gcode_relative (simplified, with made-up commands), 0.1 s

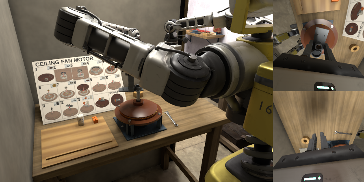R 581 -150 198, 1 0 -100, -99 -10 -1, 14. L 444 150 197, 0 0 -100, 92 -39 0, 37. Base. Camera -254 493 542, 80 -42 -42, -47 -88 -1

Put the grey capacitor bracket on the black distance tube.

T2 G91 G1 X-0.4 Y-10.0 Z0.7 A0.1 B-0.1 C5.1 S27.3
